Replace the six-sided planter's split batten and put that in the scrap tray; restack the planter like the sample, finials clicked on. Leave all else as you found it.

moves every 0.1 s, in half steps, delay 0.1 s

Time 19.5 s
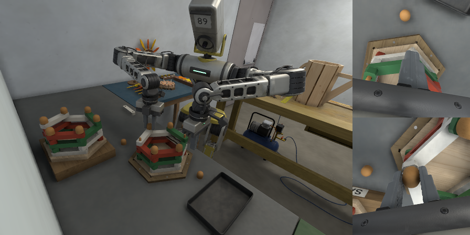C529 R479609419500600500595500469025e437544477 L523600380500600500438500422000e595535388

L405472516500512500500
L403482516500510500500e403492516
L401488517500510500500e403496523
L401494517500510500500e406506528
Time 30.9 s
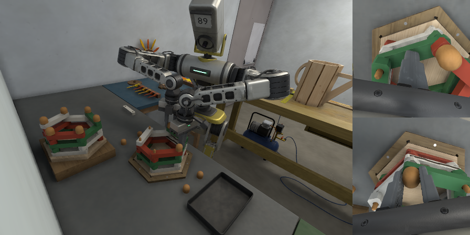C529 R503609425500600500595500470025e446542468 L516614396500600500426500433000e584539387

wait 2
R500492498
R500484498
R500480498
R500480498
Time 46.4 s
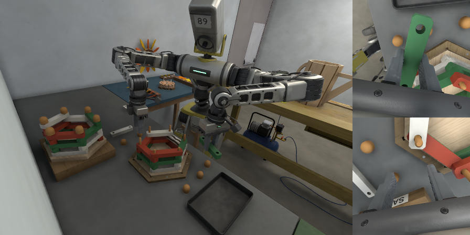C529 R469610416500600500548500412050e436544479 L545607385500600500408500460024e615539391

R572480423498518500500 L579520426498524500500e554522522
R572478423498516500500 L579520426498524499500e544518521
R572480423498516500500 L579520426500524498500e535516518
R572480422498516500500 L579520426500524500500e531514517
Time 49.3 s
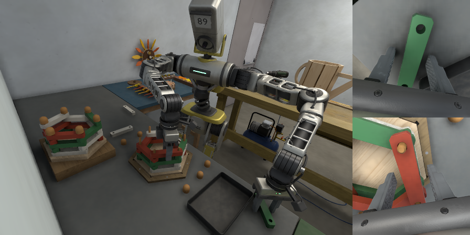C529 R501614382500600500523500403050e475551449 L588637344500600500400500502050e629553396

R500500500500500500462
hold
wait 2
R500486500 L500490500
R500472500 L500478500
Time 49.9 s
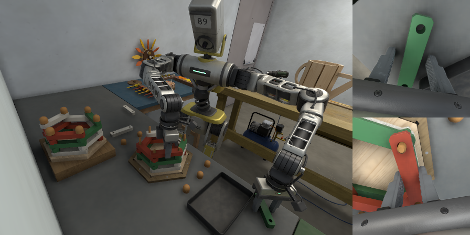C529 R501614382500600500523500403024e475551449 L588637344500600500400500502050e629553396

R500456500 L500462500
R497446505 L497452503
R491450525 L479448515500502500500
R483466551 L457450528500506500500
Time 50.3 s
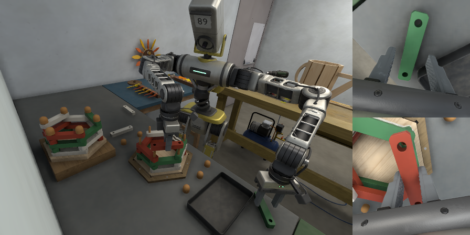C529 R500603383500600500523500403024e474546449 L587628345500600500400500502050e631551397

R473482576 L438456543500508500500
R469492594 L424462555500508500500
R466498602e410478564 L418466560502508500500e474480487
R465502605e419482568 L415470559502508500500e467476483
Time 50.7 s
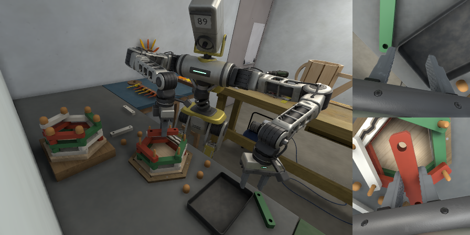C529 R495600400500600499523499403024e457540458 L573619355500600500400500508050e631549397

R465506605e426488571 L415472559500508500500e461480480
R467510604e433494573 L416474561500508500500e457482481
R467508604e440496576 L416474561500510500500e450480481
R464508603e445500581 L416474561500510502500e444480480
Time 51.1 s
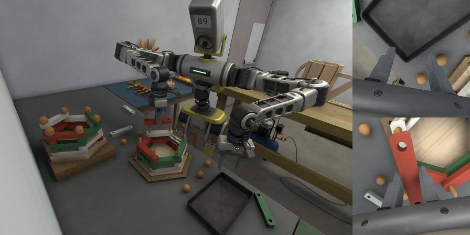C529 R487601422500600499523499403024e441537474 L555613368501600499401501514050e622544393

R464512603e450504584 L415472559502508501500e438480482
R466520602e456510586 L417474558502508500500e432480483
R469534596e462518583 L418474560500508500500e427478486
R471550589e469528579 L416474561500510500500e424478489
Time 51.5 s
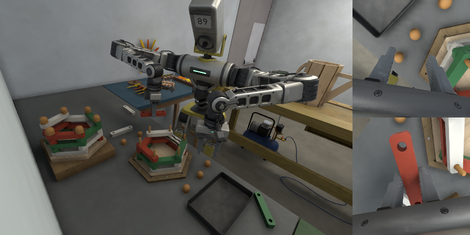C529 R480604444500600499523499403024e430538492 L537607381501600500402501521050e609539389

R475570576e476536565 L417474558500510502500e421480496
R481586558 L423476555500508502500e422484500
R488594538 L440480543500506500500e439488502
R493594522 L459488528e460490503
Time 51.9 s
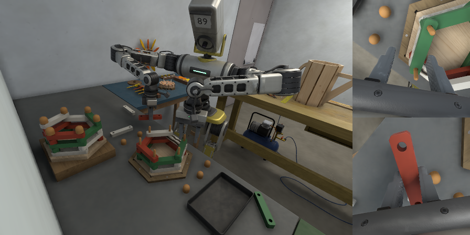C529 R475620459500600500523500403024e425546506 L519602394500600500404500527050e592535388

R496576511 L480494513
R499552502
R500532500
R500520500500500500526
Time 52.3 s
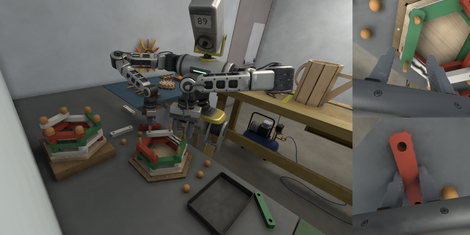C529 R475635461500600500523500403024e424554506 L516600396500600500404501528050e586533388

R500510500
hold
hold
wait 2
L500516498
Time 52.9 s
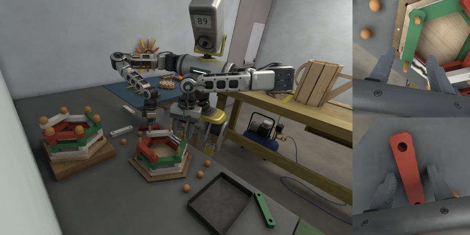C529 R475637461500600500523500403050e424556505 L516600396500600500404500528050e586533388

L500536498
L500560500
L502576500
L502566500
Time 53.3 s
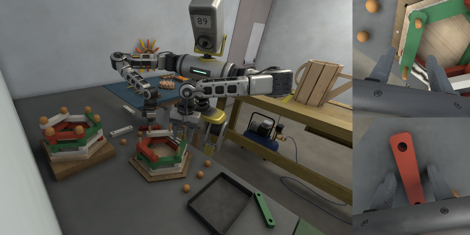C529 R475637461500600500523500403050e424556505 L516606396500600500404500528050e585537387

L500546500e493516497
L500522500
L500506500
hold
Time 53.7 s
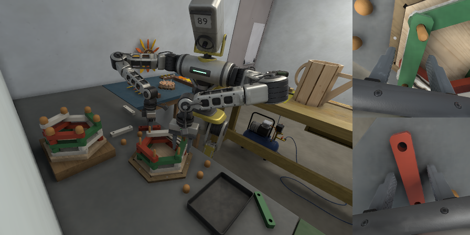C529 R474637461500600500523500403050e424555505 L516618396500600500404501528050e584542387

L500500500500500502460
L500498500500500502460
L500498500500500500468
hold
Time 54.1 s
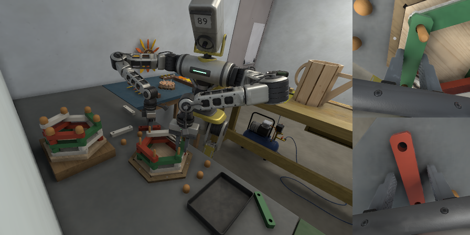C529 R475637461500600500523500403050e424555505 L516618396500600500404500528024e584542386

hold
hold
R500490500 L500492500
R500478500 L500480500
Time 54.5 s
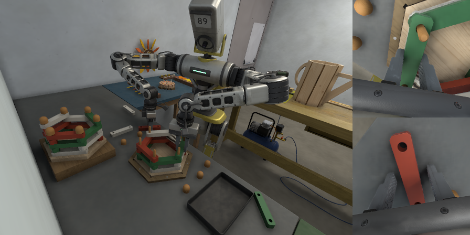C529 R475637461500600500523500403050e424555505 L516618396500600500404500528024e584542387

R500462500 L500466500
R501450496 L500456500
R511442477 L500446500
R520438454 L500440498
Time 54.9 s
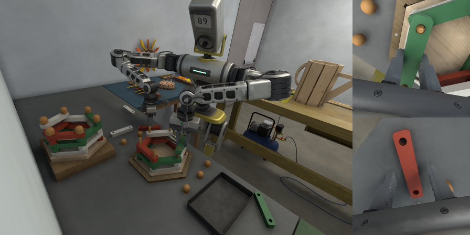C529 R475628460500600500523500403050e424552507 L516610396500600500404500528024e585539387

R529436432 L498448482500492500500e501476506
R534438418 L496464464500484500500e499484504
R537442411 L492482447502474500500e499492502
R538444409 L488494433500468500500
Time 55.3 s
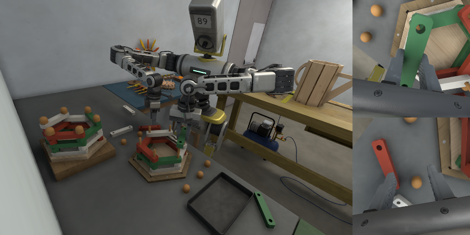C529 R481614445500600500523500403050e428545494 L515600391500600500402500520024e586534388

R538446409e546470426 L489502427500466500500
R535450414e548470433 L489506427500466500500
R528460434 L489506427498466500500
R519474457 L489508429498466500500
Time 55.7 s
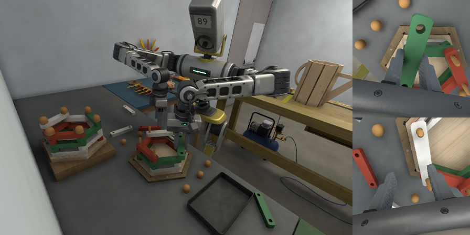C529 R488604428500600501523501403050e438539478 L513601377500600501400500498024e583536388

R509488477 L489512429498466500500
L487518429498466500500
R500500500 L488536431500466500500
L489558435500468500500e454536507
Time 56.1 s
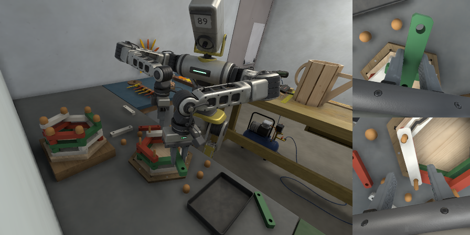C529 R491600422500600500523500403050e442537473 L510604359500600500405500469024e577540388

L492578448498476500500
L494590464498484500500
L497594478498490500500
L497590488
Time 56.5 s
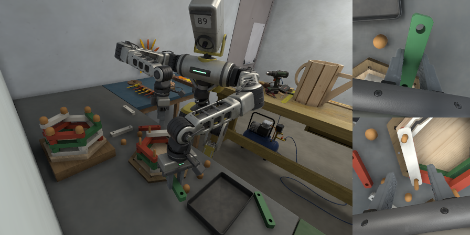C529 R491600422500600500523500403050e441537474 L509621349500600500411500454024e568550389

L499570496
L500548500500500500500
L500528500
L500520500500500500526
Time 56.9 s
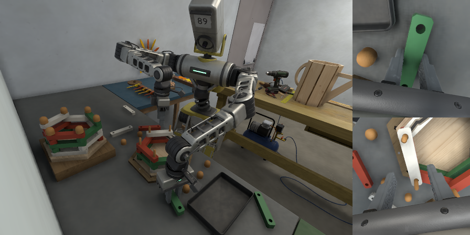C529 R491600422500600500523500403050e441537474 L509635349500600500412500453024e564560391

hold
L500504500
hold
hold
hold
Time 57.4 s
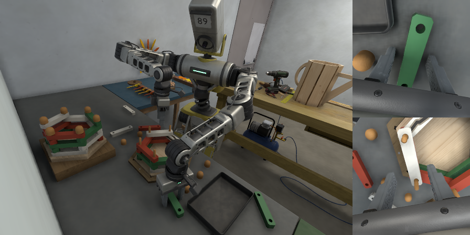C529 R491600422500600500523500403050e441537474 L508637348500600500412500453050e563562391

R500516500
R500534500
R500560500
R500576500
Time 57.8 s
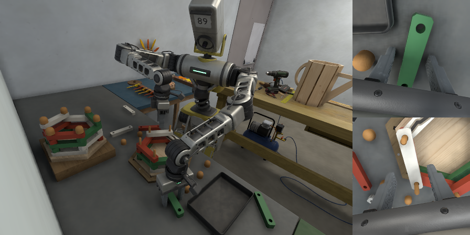C529 R491605422500600500523500403050e441539473 L508637349500600500412500453050e563562391

R498568500
R498544500
R500520500
hold
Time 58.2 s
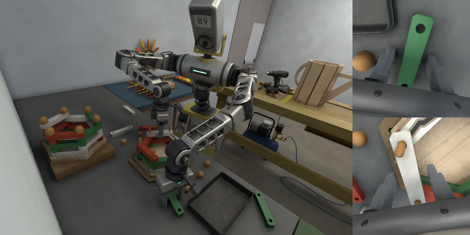C529 R491618422500600500523500403050e441546472 L508637348500600500412500453050e563562391

hold
R500500500500500500460
R500500500500500500460
R500500500500500500465
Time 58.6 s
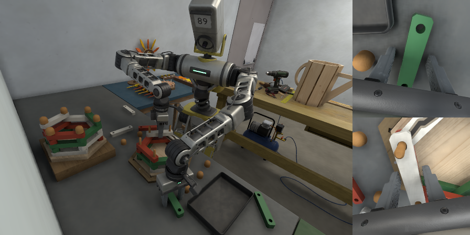C529 R491618422500600500523500403024e441547472 L508637348500600500412500453050e563562391

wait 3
R500492500 L500490500
R500480500 L500476500
R500466500 L500462500e505468495
R500456500 L500448500e509462494
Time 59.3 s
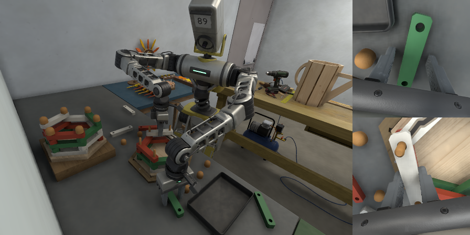C529 R491616422500600500523500403024e441546472 L508635348500600500412500453050e564561391

R500444500 L499428506500496500500
R499440502 L501414514500492500500
R490456517500504500500 L501408533500492500500
R475480535500510500500 L502416553500490500500
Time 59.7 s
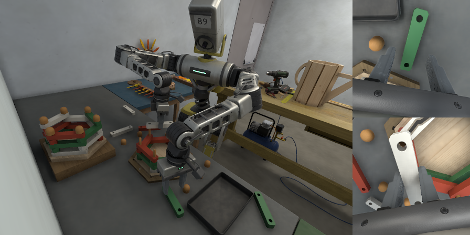C529 R491605422500600500523500403024e441540473 L508620350500600500413500450050e567551389

R459502555500514500500e462494556 L501432574502490500500e538442497
R449520572500518500500e455502572 L502448588502490500500e539446501
R446532576500520500500e455512580 L504466598502490500500e533460500
R446536576502520500500e458518584 L504482604500490500500e525470502
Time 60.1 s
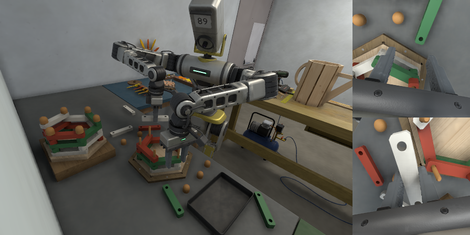C529 R483604433500600499513499401024e433539485 L509605365500600500417500444050e576539388

R446538576502520500500e465522586 L504492606500490500500e515474505
R446538576500520500500e470524591 L504496606502490500500e505480505
R446538576500520500500e477524596 L502496606502490500500e499480506
R446538576502520500500 L502496604502490500500e492478508
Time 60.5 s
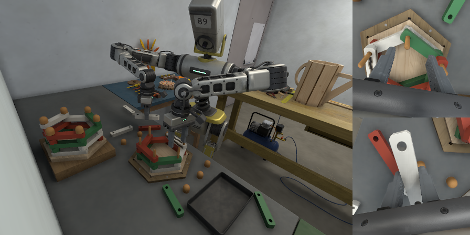C529 R471613450500600500498500400024e425544504 L510602387500600499422499438050e581533389

R446540576502520500500 L504496604502492500500
R446538574500520502500 L502496598502492500500
R446538574500520502500 L503498575502494500500
R447538574500520500500 L501498549502494500500
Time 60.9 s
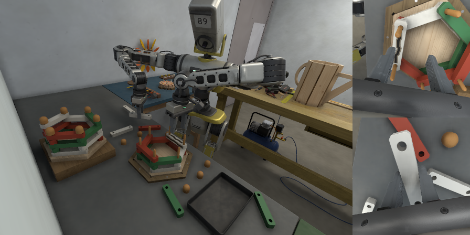C529 R459621466500600500483500401024e423549527 L511601409500600499426500433050e578528391

R455542564500518500500 L502500524
R466544549500514502500 L500500508500500500500
R479542525
R492536508
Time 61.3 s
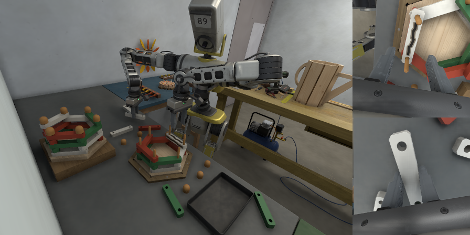C529 R450630480500600500470500405024e428554546 L511601416500600500428500431050e576527392

R498528500 L500500498
R502520500500500500526
R502510500
R500504500
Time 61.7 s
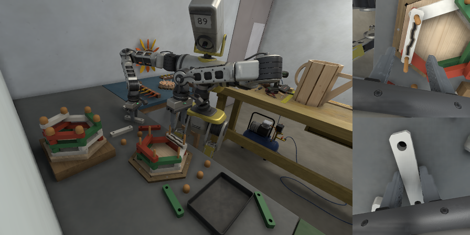C529 R449637481500600500469500405041e427556545 L511600416500600500427500431050e576527392

hold
hold
hold
L500512500
L500526500e494506499
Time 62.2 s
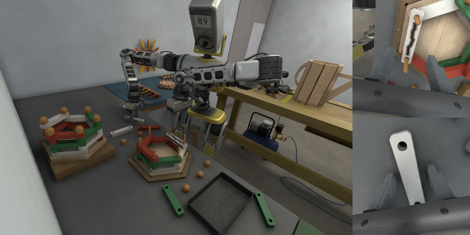C529 R449637481500600500469500405050e427556545 L511600416500600500427500431050e576527392

L500548500e489516496
L500566500e484528493
L500576500e482538492
L500574500e484538493
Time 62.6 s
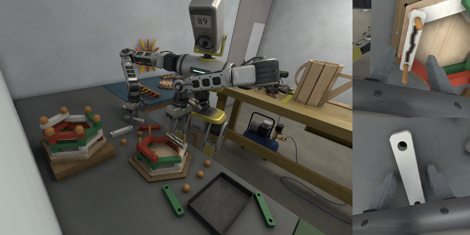C529 R449637481500600500469500405050e427556545 L511610416500600500427500431050e574531391

L500556500e487526497
L500534500
L500516500
hold
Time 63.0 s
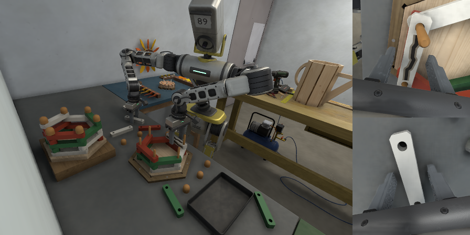C529 R449637481500600500469500405050e427556545 L511622416500600500427500431050e571537390

hold
L500498500500500500460
L500498500500500500460
L500500500500500500460
